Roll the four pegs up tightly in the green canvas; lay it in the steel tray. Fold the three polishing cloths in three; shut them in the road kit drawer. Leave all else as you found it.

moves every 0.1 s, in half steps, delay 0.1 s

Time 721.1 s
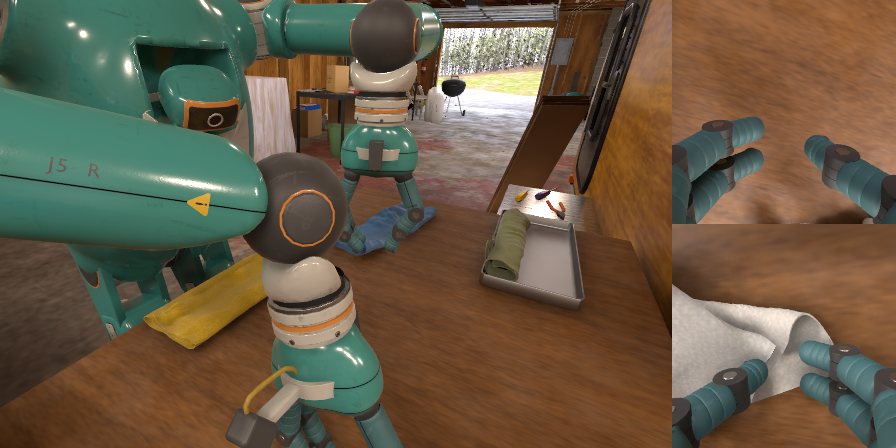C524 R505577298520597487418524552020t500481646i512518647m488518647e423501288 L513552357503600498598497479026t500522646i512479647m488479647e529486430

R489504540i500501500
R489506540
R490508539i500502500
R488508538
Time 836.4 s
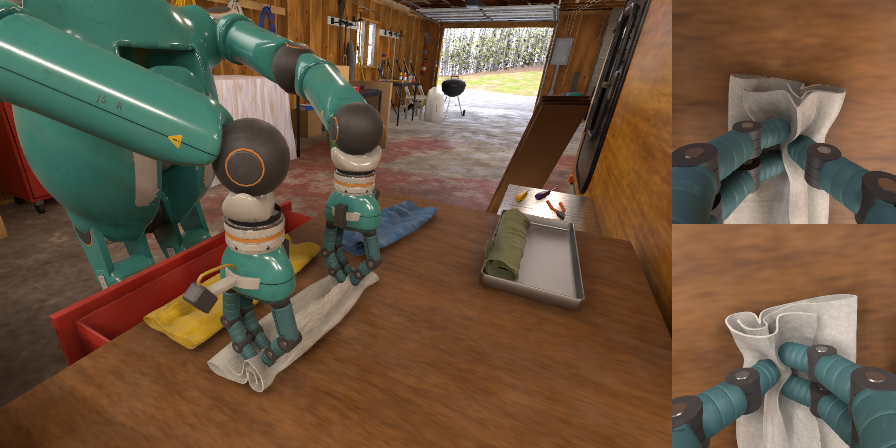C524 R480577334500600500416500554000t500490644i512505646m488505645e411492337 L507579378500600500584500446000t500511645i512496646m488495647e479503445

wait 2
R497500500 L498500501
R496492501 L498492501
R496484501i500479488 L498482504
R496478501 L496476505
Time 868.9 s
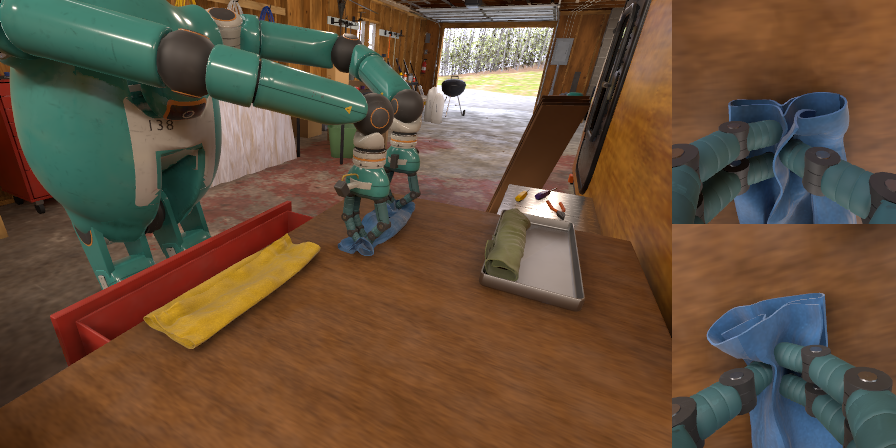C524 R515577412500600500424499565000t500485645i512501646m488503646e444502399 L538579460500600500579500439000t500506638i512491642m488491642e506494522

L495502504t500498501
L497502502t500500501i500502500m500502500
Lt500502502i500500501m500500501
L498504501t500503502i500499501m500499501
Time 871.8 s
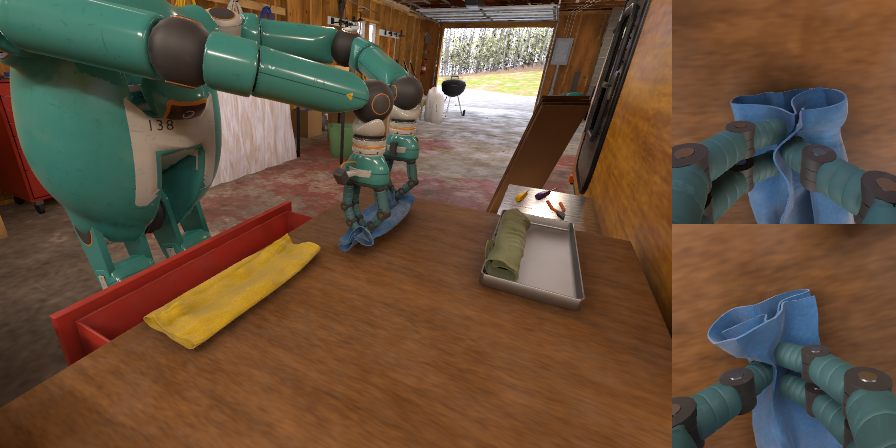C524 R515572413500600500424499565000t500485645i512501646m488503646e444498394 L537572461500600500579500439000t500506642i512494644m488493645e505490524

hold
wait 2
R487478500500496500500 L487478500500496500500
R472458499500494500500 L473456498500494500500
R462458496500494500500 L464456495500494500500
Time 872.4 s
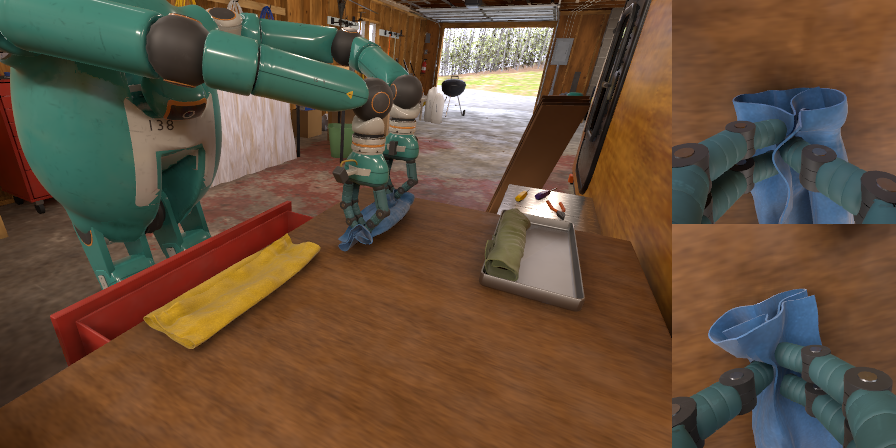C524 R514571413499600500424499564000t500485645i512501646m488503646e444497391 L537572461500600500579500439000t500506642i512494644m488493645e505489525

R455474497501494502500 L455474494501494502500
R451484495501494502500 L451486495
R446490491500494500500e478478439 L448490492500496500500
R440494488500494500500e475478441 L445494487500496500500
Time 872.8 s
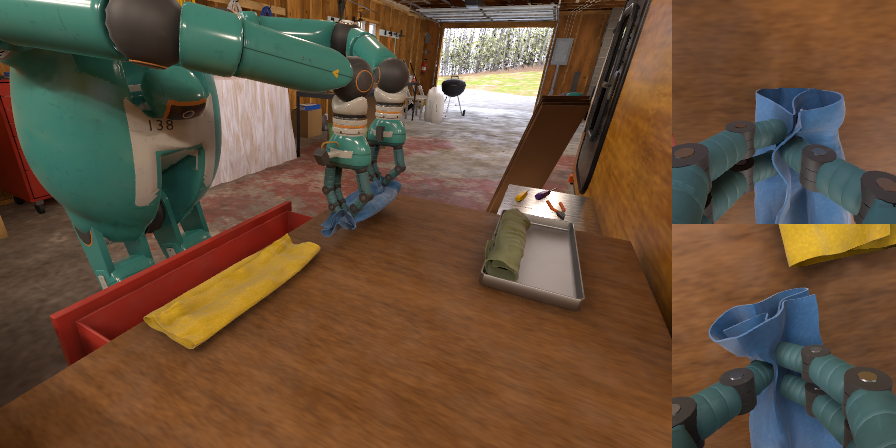C524 R504563412500600500420500560000t500485645i512501646m488503646e440491375 L527564460500600500582500443000t500506642i512493644m488493645e504485528

R437496487501496502500e474484442 L441496485
R435498487501496502500 L438498485501498502500
R433498485501496502500 L438498485501496502500
R438496485501496502500 L439496483
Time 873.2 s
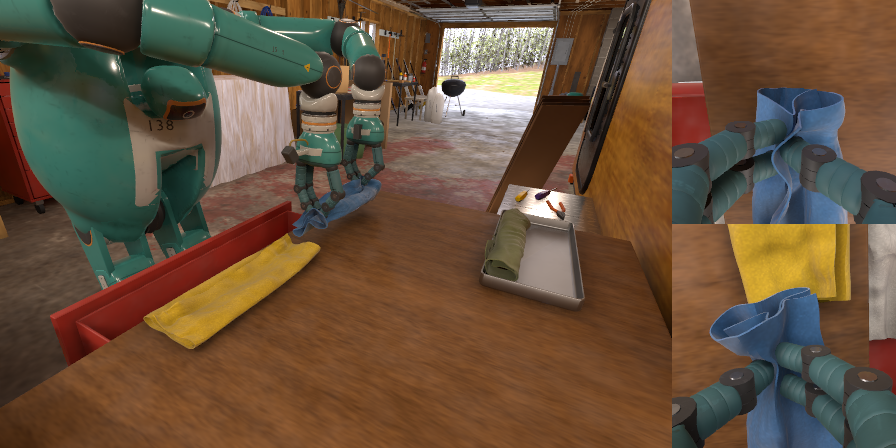C524 R493562410500600500418500558000t500485645i512501646m488503646e434487362 L516563458500600500583500445000t500506642i512494644m488493645e504485528

R439500486 L439500483498498501500
R439502486500496500500 L439502483498498501500
R441502485 L441504482501498502500t500479487
R439504483500496503500 L441504482501498502500e507504472
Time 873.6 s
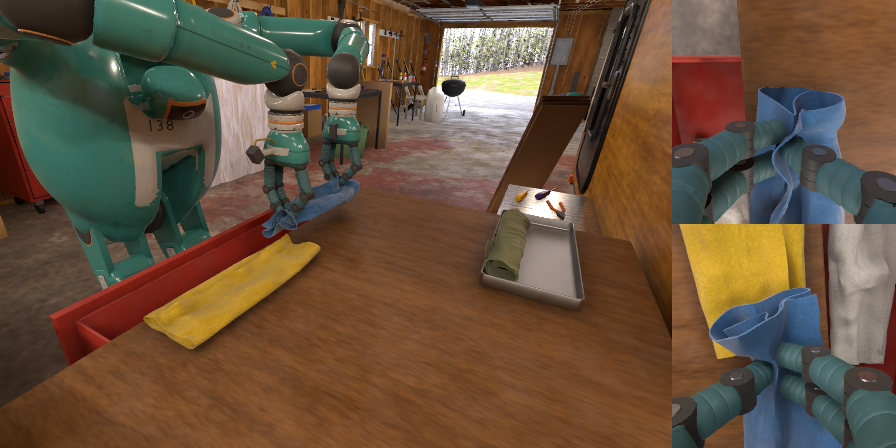C524 R477562406501600501417500555000t500485645i512501646m488503646e427485352 L501562453500600500585500447000t500506642i512494644m488493645e505486526

R438506482 L441506482500498500500e505504471
R438506482501498502500 L443508481500498500500
R441508482500498500500 L443508481
R443512481500496500500 L443512481
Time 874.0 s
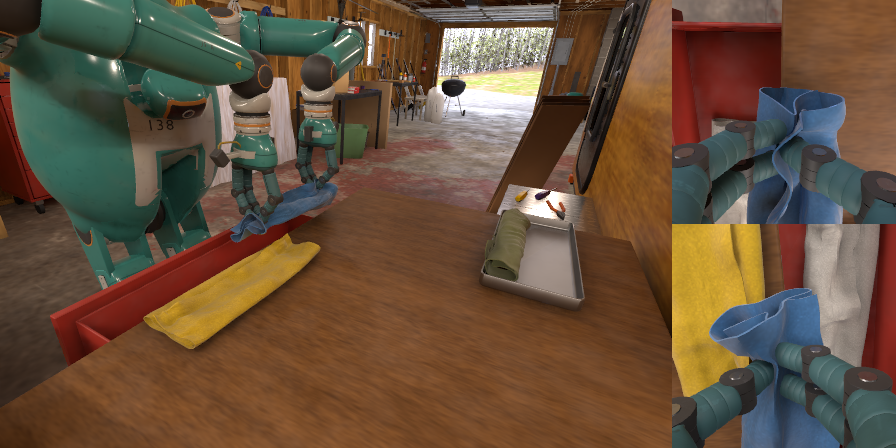C524 R464563402500600501415500553000t500485645i512501646m488503646e420485345 L488564449500600500585500448000t500506642i512494644m488493645e506487519

R445512484e469494473 L445512481500498500500
R448512484500498503500 L448514482
R449516483500498503500 L451516482498498501500
R449524483 L454526482
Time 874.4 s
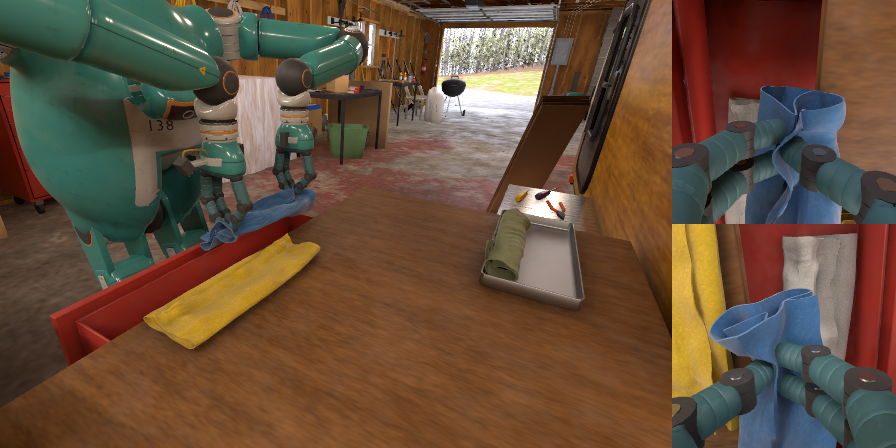C524 R453565399500600500415500552000t500485645i512501646m488503646e413484339 L477566446500600500586500449000t500506642i512494644m488493645e507492511

R451534485500496500500 L455536481500498500500
R456544486 L458544484500496500500
R463548488 L465548487e492536463
R472552493 L473552491
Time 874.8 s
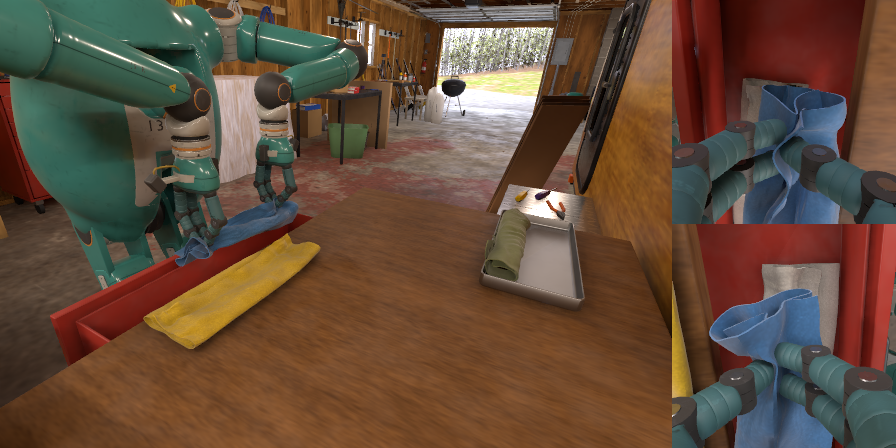C524 R441573395499600500413499550000t500485645i512501646m488503646e406488334 L466574441500600500587500450000t500506642i512494644m488493645e507500502

R480554497 L482556496
R487558500 L489560498
R490560500 L492560499
R493560500 L494560502
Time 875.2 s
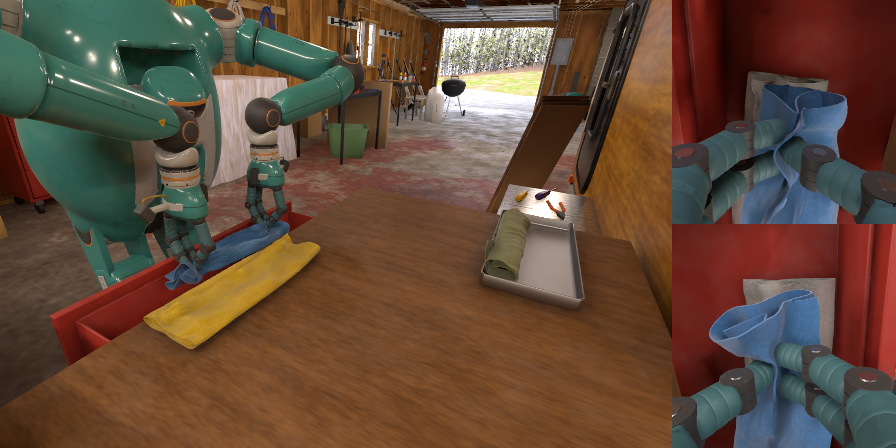C524 R436585394499600500413499550000t500485645i512501646m488503646e404496334 L462586440500600500587500451000t500506642i512494644m488493645e505508498

R497554502 L497554502500500500500
R500534503 L498534501
hold
hold
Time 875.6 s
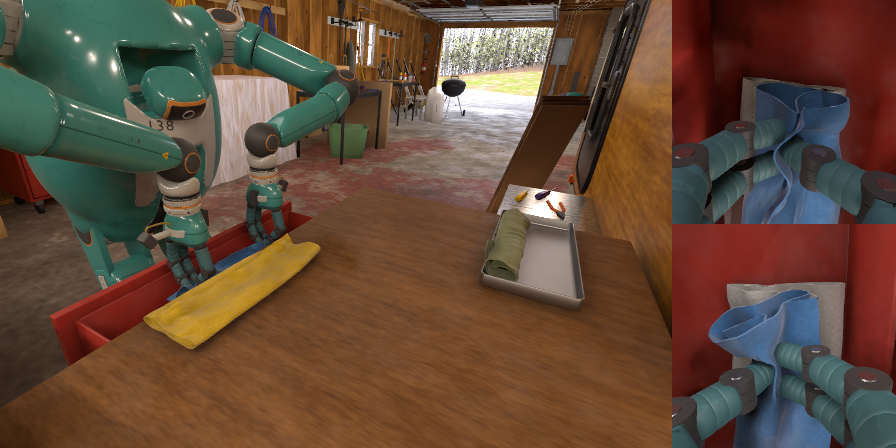C524 R436596394499600500413499550000t500485645i512501646m488503646e404504335 L461597440500600500587501451000t500506642i512494644m488493645e502515498

hold
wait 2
R497502500 L500502500
R496506501 L498506501
R494508502 L497510500
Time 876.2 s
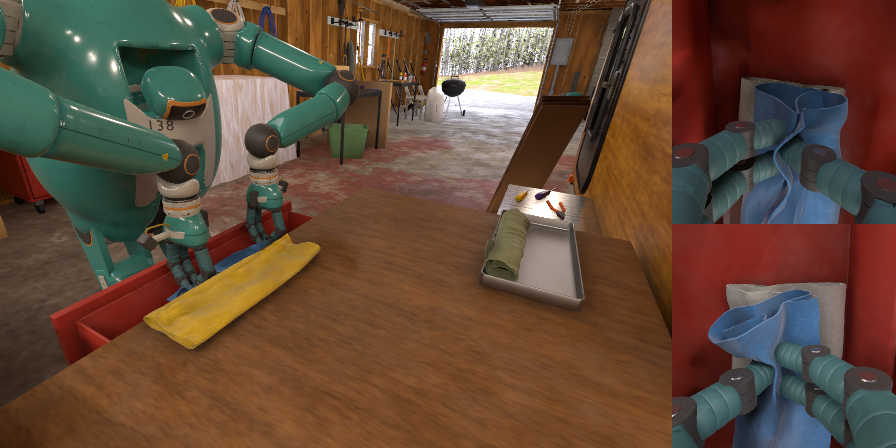C524 R435596394499600500413499550000t500485645i512501646m488503646e404504335 L461597440500600500587500451000t500506642i512494644m488493645e502515498

R494510502 L499510498
R496510501 L499510498
R497510500 L497512500
R498510501 L498512501
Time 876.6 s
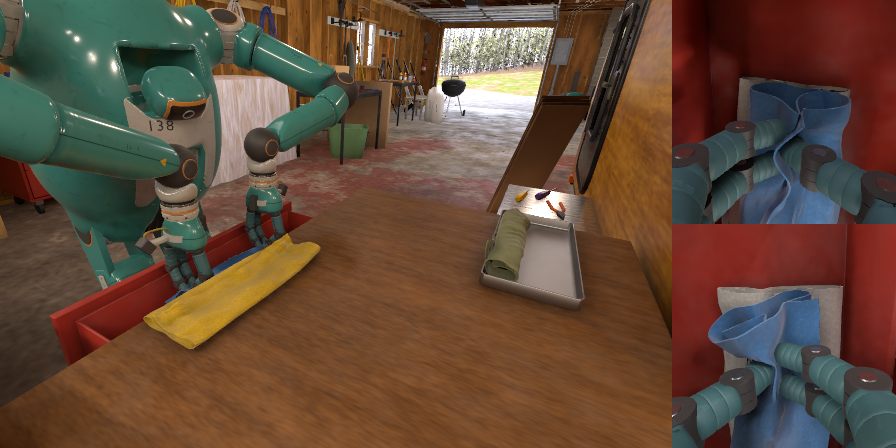C524 R434598394499600500413499550000t500485645i512501646m488503646e404505335 L460599440500600500587500451000t500506642i512494644m488493645e502517498

R498510501 L500512500e499500496
R499510498 L502510499
R500512497 L502510499
R502512499 L499512498
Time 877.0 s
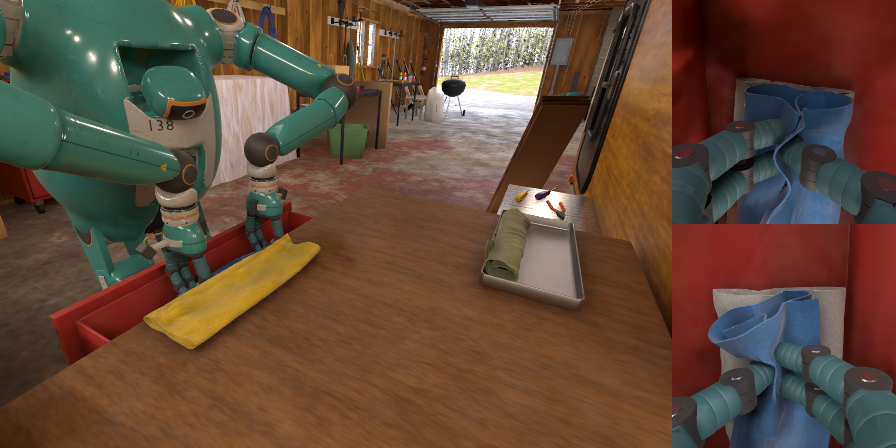C524 R434600394499600500413499550000t500485645i512501646m488503646e404507336 L460601440500600500587500451000t500506642i512494644m488493645e501518497

R503510498 L499512498
R503510498 L500510500
R503512498 L500510500
R503510498 L500510500
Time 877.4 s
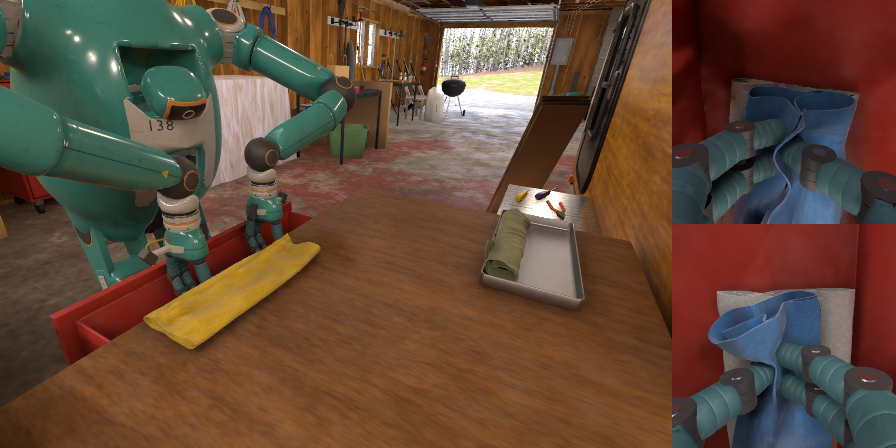C524 R435603394499600500413499550000t500485645i512501646m488503646e404508336 L460604440500600500587500451000t500506642i512494644m488493645e501519497

R503510498 L502510499
R503510498 L502510499
R502512499 L500510500
R502512499 L500510500
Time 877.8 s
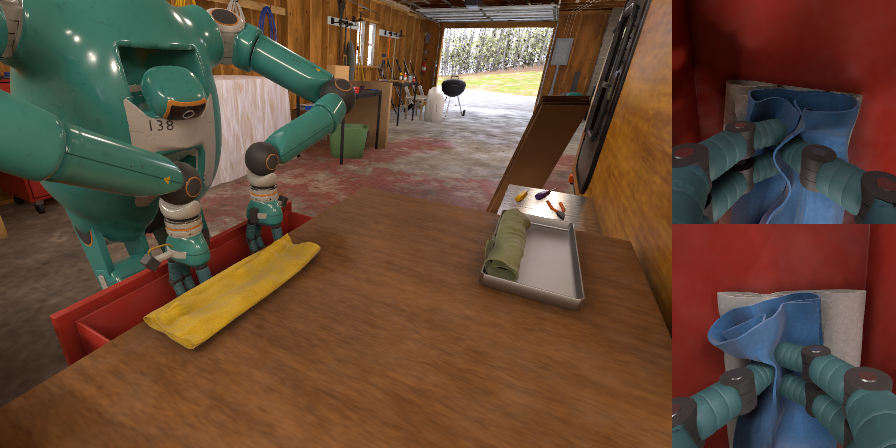C524 R435605393499600500413499550000t500485645i512501646m488503646e404510337 L460606440500600500587500451000t500506642i512494644m488493645e500520497

R503508498 L500508500
hold
hold
R500500500
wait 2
R500502500
R500504500 L501502502
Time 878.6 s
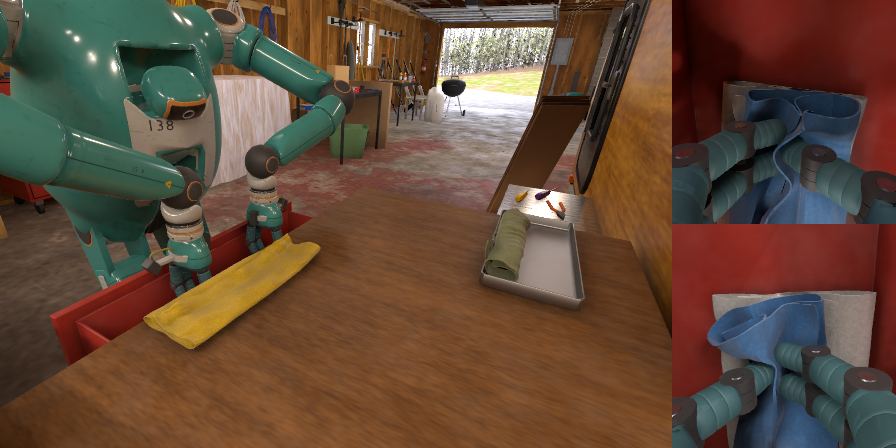C524 R436607393499600500413499550000t500485645i512501646m488503646e404511337 L460608440500600500587500451000t500506642i512494644m488493645e500521497

hold
R500502500 L500502500
R500502500
R500504500 L500502500
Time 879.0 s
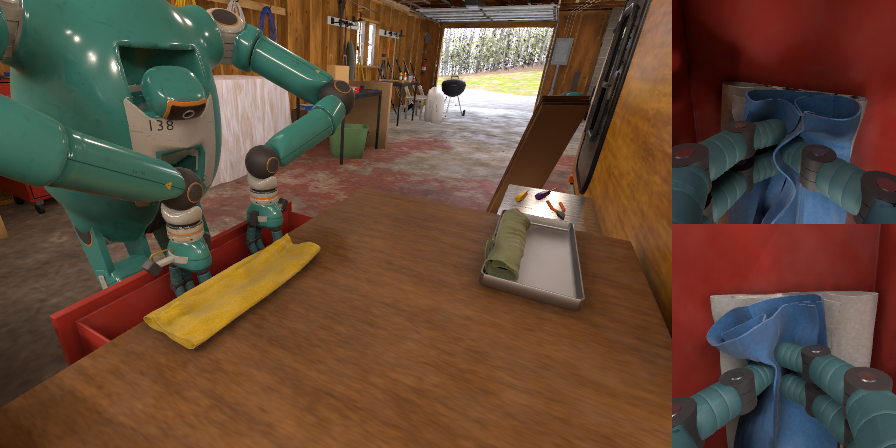C524 R436607393499600500413499550000t500485645i512501646m488503646e404511337 L460608440500600500587500451000t500506642i512494644m488493645e500521497

hold
R500502500
R500502500
R500504500 L500502500
hold
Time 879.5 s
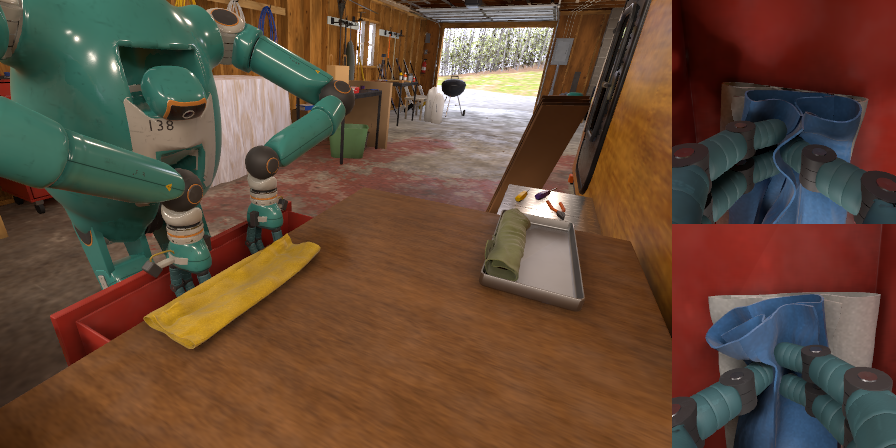C524 R436608393499600500413499550000t500485645i512501646m488503646e404511337 L460608440500600500587500451000t500506642i512494644m488493645e500522497

R500502500
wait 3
R500502500 L500502500
hold
hold
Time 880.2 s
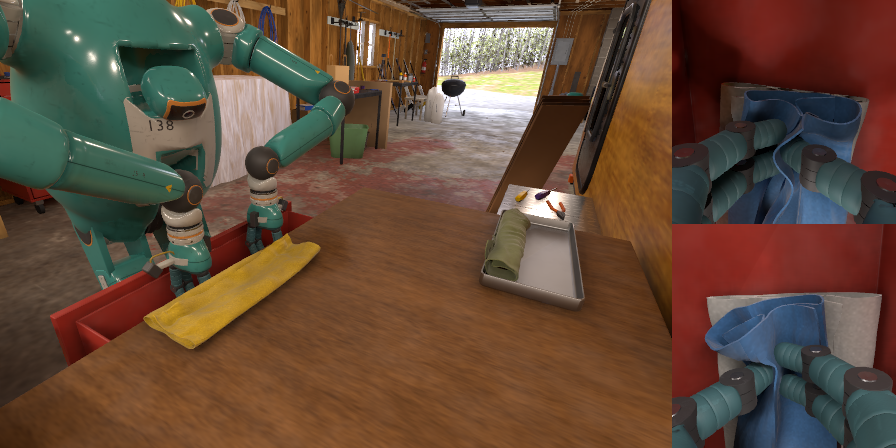C524 R436608393499600500413499550000t500485645i512501646m488503646e404512337 L460608440500600500587500451000t500506642i512494644m488493645e499522497

R500502500 L502502499
R500504500
hold
R500502500 L500502500
hold
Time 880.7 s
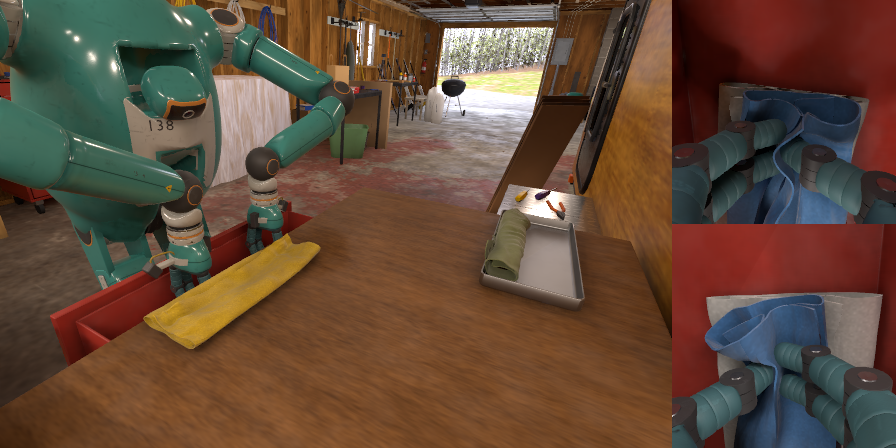C524 R436608393499600500413499550000t500485645i512501646m488503646e404512338 L461609440500600500587500451000t500506642i512494644m488493645e499522497

hold
Rt500525487i500481489m500481489 Lt500481489i500515492m500516492
R500500500t500513493i500496495m500496495 L500498500t500494496i500504497m500505497
Rt500496500i500515500m500514500 L500496500t500511502i500490501m500490501
Rt500489501i500521500m500521500 Lt500518503i500484502m500484502
Rt500486502i500523501m500521501 Lt500520504i500483503m500483503
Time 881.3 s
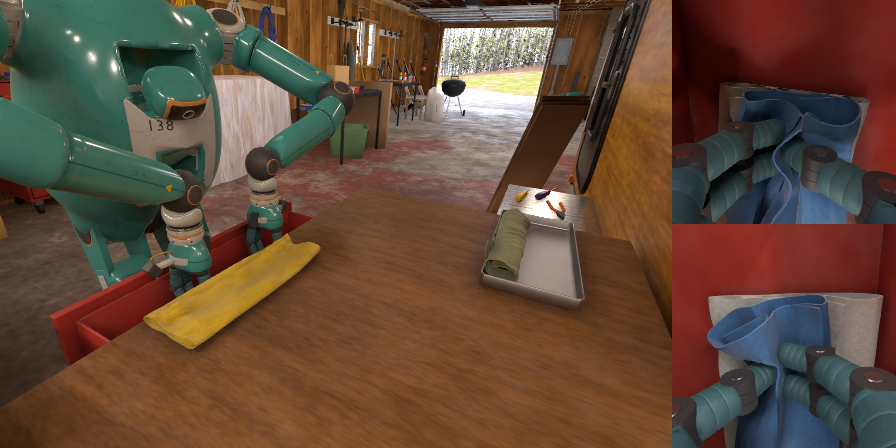C524 R436608393499600500413499550002t500487644i512505645m488507645e404512337 L460609440500600500587500451000t500507642i512492644m488492644e499522497

Rt500487502i500514501m500512501 Lt500511502i500490502m500491502
Rt500491501i500505501 Lt500503500m500497500
Ri500501500 Li500499500
hold
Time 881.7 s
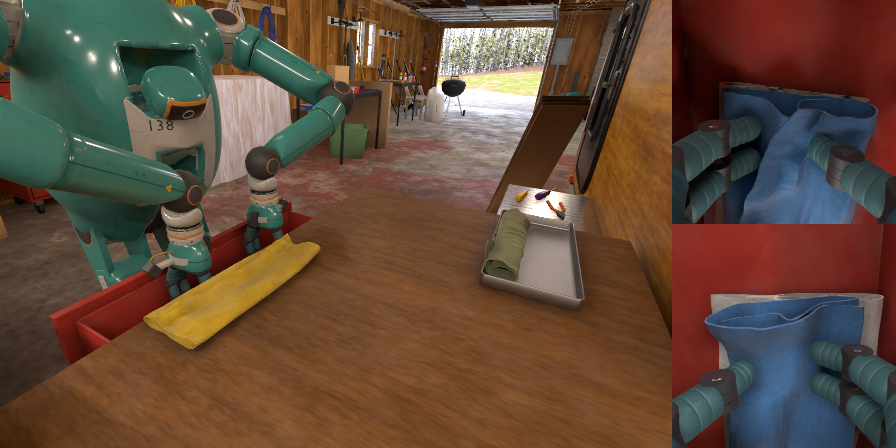C524 R436608393499600500413499550035t500472646i512525646m488524646e404512337 L461609440500600500587500451030t500525646i512477647m488477647e499522497

R500502500t500502500i500499500m500499500 L500502500
Rt500509498i500495499m500495499
Rt500514496i500491498m500491498
R500502500t500513496i500491498m500491498 L500502500
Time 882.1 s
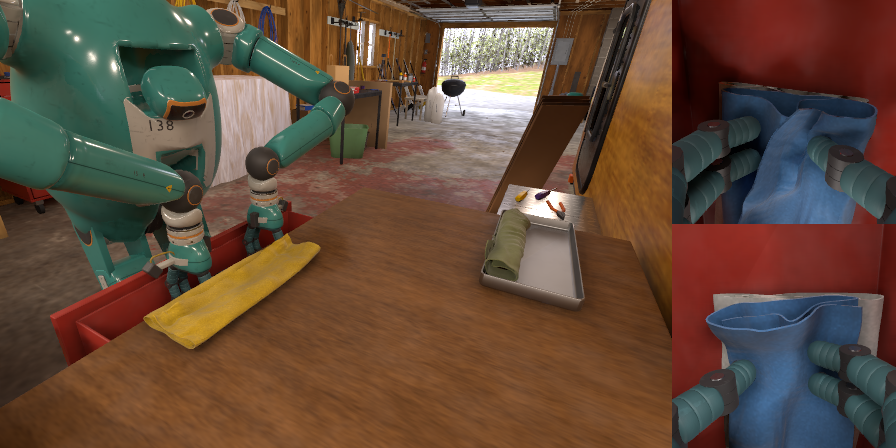C524 R436608393499600500413499550030t500475645i512522646m488522646e404512338 L461609440500600500587500451030t500524645i512477647m488477646e499522497

R500504500t500506499i500495499m500495499
Rt500501501i500498500m500498500 L500502500
Rt500498502i500500501m500500501
hold
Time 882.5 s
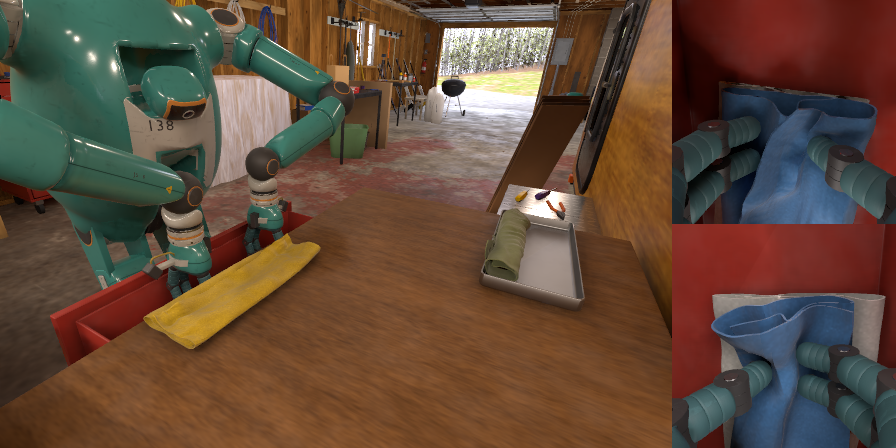C524 R436609393499600500413499550015t500483643i512516645m488516645e404512338 L461609440500600500587500451030t500524645i512477647m488477646e499522497

Rt500498501m500501501
Ri500501501 Lt500501501
R500498500t500498501 L500498500
R502490499 L502490499
R502480499 L503482498
R502470499 L502474496
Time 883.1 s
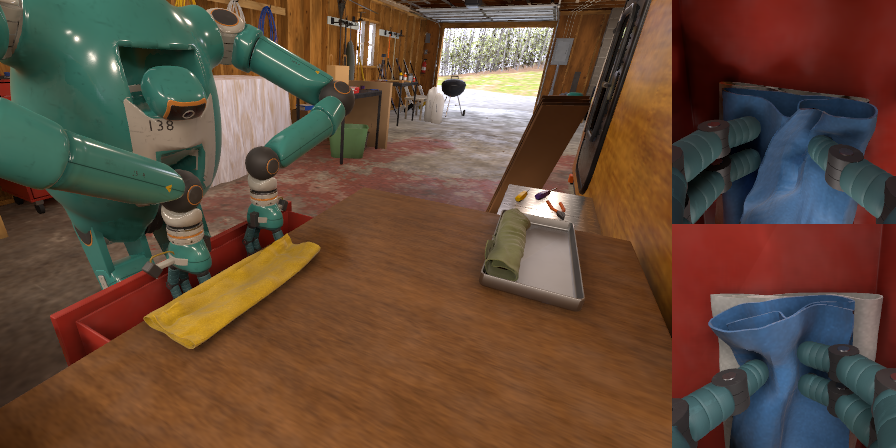C524 R436608393499600500413499550019t500481645i512517646m488517646e404511337 L461608440500600500587500451030t500525646i512477647m488477646e500522497

R502466499502498499500 L502470496t500499500
R502468499t500494501i500508501m500508501 L503470498
R502470499 L500472497
R502476499i500506500 L500478497
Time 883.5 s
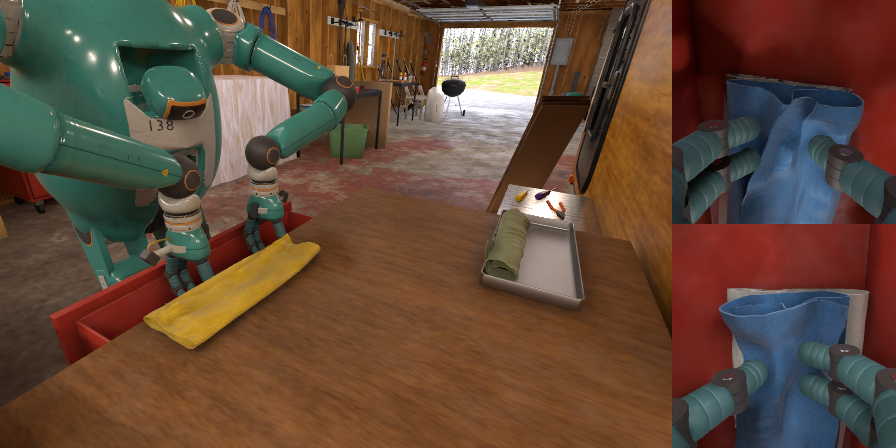C524 R436601393500600501413500549022t500479645i512518646m488518646e403507336 L461602439500600500587500451030t500524646i512477647m488477646e501518497

R502484499 L502486499
hold
R500498500
L500500500
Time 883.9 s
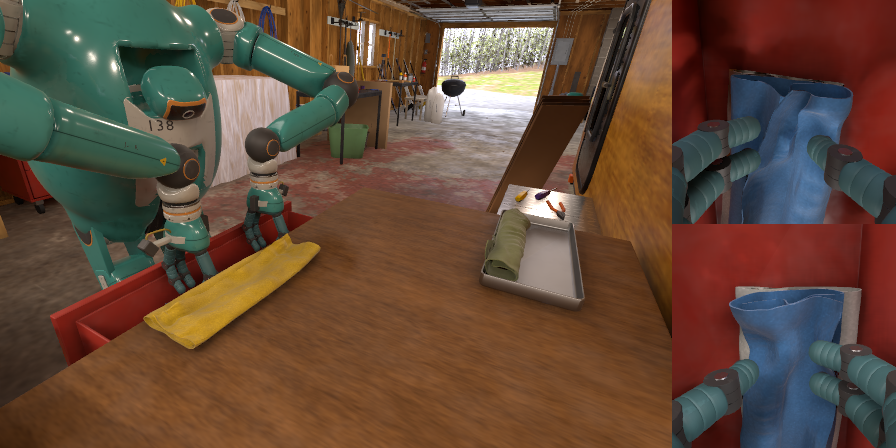C524 R436597392500600501413500549032t500475646i512524647m488524647e403504335 L461599439500600500587500451030t500524646i512477647m488477646e502517497

R500500500499500498500
hold
hold
Lt500494500i500505500m500505500
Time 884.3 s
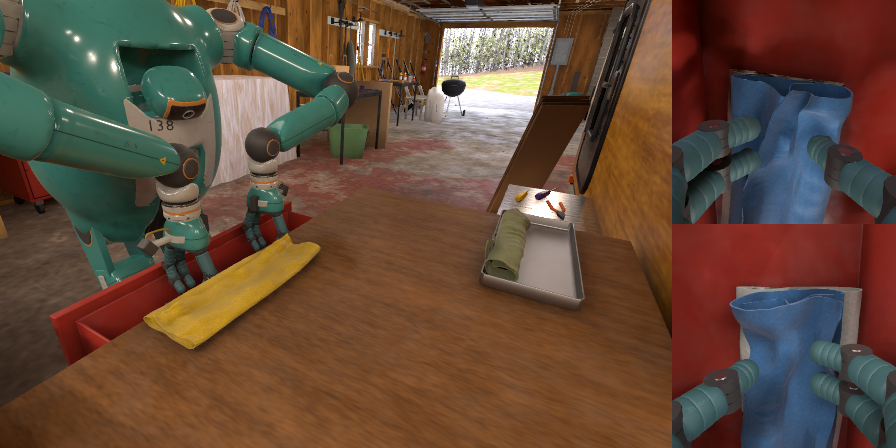C524 R436597392501600500413500549032t500475646i512524646m488524647e403504335 L461599439500600500587500451030t500524646i512477647m488477646e502517497

L500500500499500498500
L503500500498500497500t500494499i500505500
L501502502499500496500t500494500i500505500m500505500
L501502502498500494500t500494500i500505500m500505500
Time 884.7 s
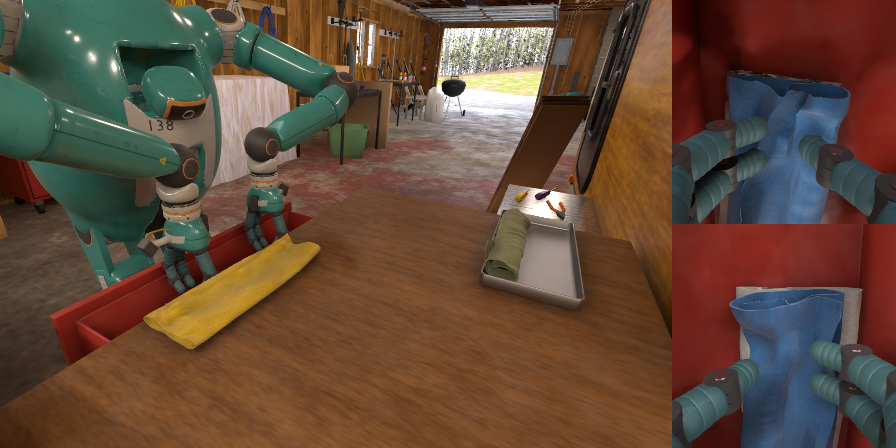C524 R436597392501600500413500549032t500475646i512524646m488524647e403504335 L462599439501600499587498451019t500518646i512482647m488482646e502517497

L503502500496500495500t500495500i500505500m500505500
L504502502495500494500t500494500i500505500m500505500
L504502502496500491500t500494500i500505500m500505500
L506502501496500491500t500495500i500505500m500505500
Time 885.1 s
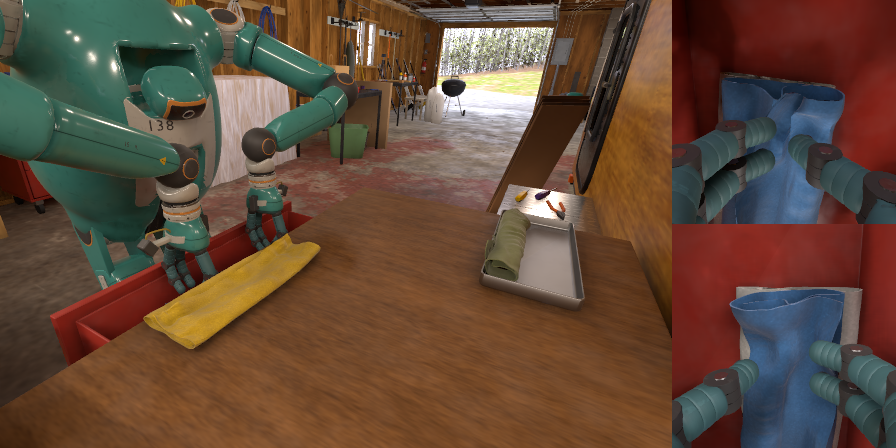C524 R436597392501600500413500549032t500475646i512524646m488524647e403504335 L462599439506600496587493451006t500511646i512488647m488488647e501517497

L506502501496500491500t500496500i500505500m500505500
L506504501496500491500i500506500m500505500
L504504499496500491500i500501500m500501500
L507504500496500491500t500492497i500506498m500505498e499500498
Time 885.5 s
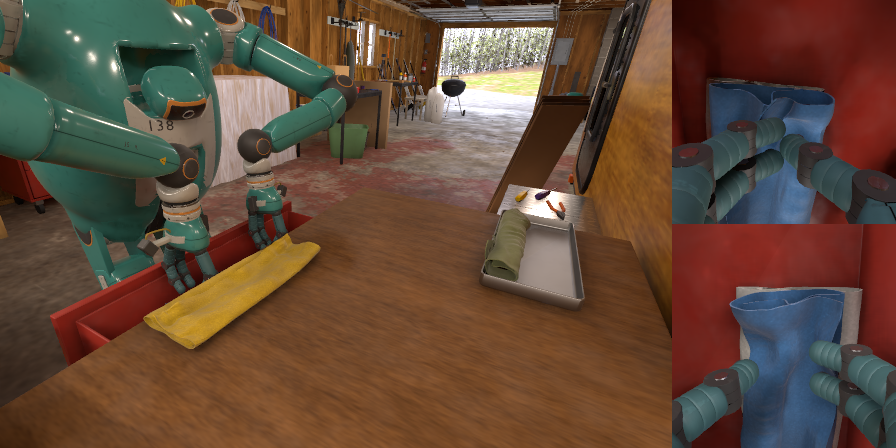C524 R436597392501600500413500549032t500475646i512524646m488524647e403504335 L464600439512599493586486451000t500506646i512493647m488493647e501518498

L507504500494500489500t500483491i500512494m500512494
L509504498493500488500t500476484i500520489m500519490
L507506500494500489500t500481488i500516492m500516492
L509506498493500490500t500486491i500512494m500512494
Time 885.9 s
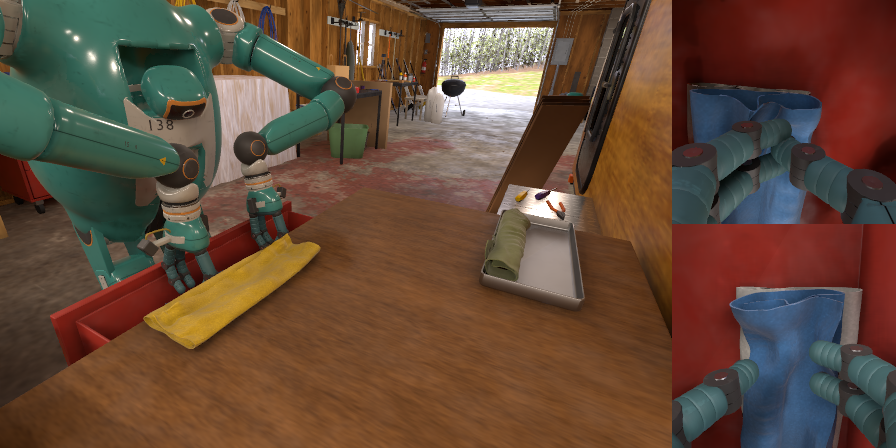C524 R436597392501600500413500549032t500475646i512524646m488524647e403504335 L466601439521597489585476452000t500500643i512497645m488497645e500519498

L508506497493500490500t500493496i500506497m500506497
L508506497496500491500t500499499i500501499m500501499
L508506497497500492500t500502501i500498501m500498501
L508508497497500492500t500502500
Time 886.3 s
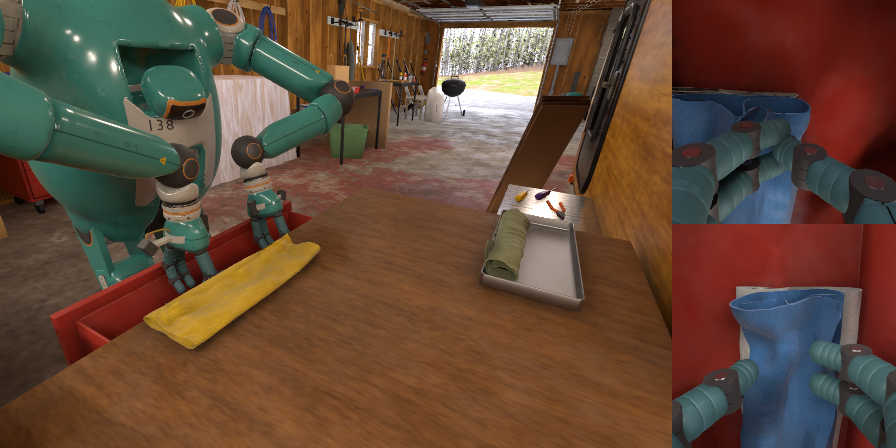C524 R436597392501600500413500549032t500475646i512524646m488524647e403504335 L468602438528595485583468453000t500502644i512496646m488495645e500521498

L506508498495500494500
L503510498496500495500t500493497i500505498m500505498
L503510498t500483490i500514493m500513493
L505510496499500498500t500475484i500520489m500520489
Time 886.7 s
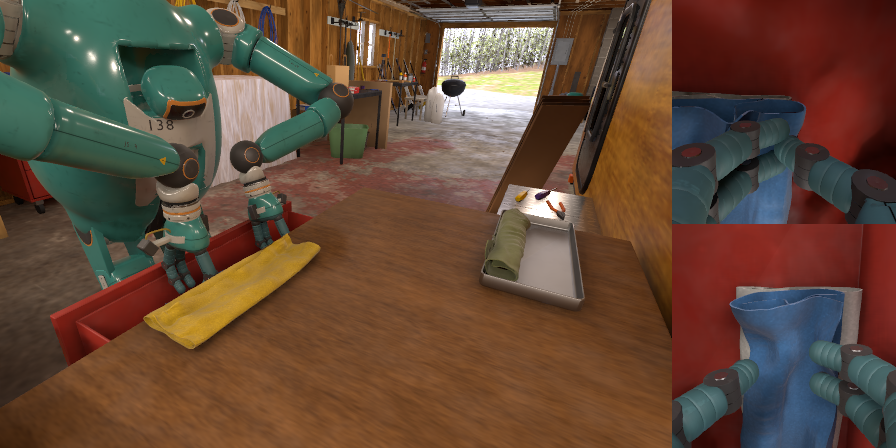C524 R436597392501600500413500549032t500475646i512524646m488524647e403504335 L469604437531593482581464454000t500502643i512496646m488495646e499523498

L506510498498500497500i500519489
L502508499
Lt500479486i500518490
L500500500
